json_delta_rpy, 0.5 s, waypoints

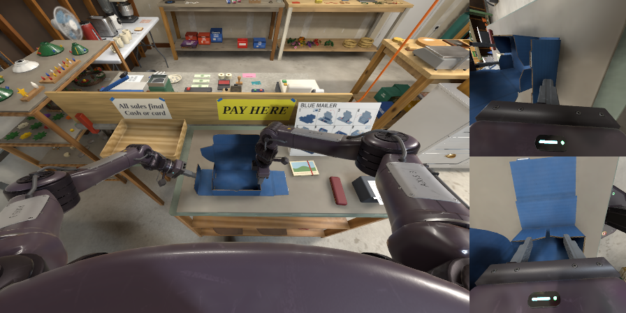R 487 -119 92, 1 0 -100, -100 0 -1, 64. L 501 207 64, 1 -75 -66, 3 66 -75, 0. Base. Head 0 55. Camera 126 2 773, 57 0 -82, 0 -100 0

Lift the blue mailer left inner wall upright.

{"right": {"position": {"x": -1.1, "y": -1.6, "z": -8.9}, "rotation": {"roll": -0.2, "pitch": 0.4, "yaw": 0.0}}, "left": {"position": {"x": 5.0, "y": -58.8, "z": 23.1}, "rotation": {"roll": 0.2, "pitch": -9.7, "yaw": 0.2}, "grip": 0.46}, "base": {"forward": 0.0, "left": 0.2, "turn_left": 0.0}}
